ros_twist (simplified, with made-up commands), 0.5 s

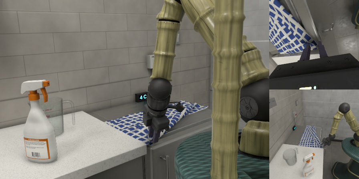R 404 192 36, 41 4 -91, -87 -28 -40, 26. Camera -432 353 401, 97 -11 -21, -13 -99 -5

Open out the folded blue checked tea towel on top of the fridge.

twist: {linear: {x: -0.006, y: -0.060, z: 0.051}, angular: {x: -0.16, y: 0.09, z: 0.09}}
gripper: {position: 0.034}
